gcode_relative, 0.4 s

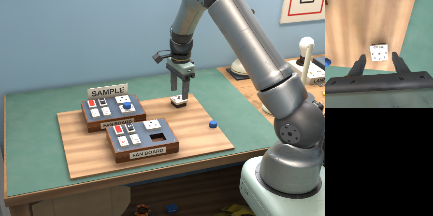R 146 -524 865, 0 0 -100, 20 -98 0, 63. Base. Camera 618 704 1578, -27 -82 -51, -95 31 2

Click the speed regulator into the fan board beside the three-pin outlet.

G91 G1 X1.0 Y-1.5 Z-20.8 A0.0 B0.0 C0.3 S62.5
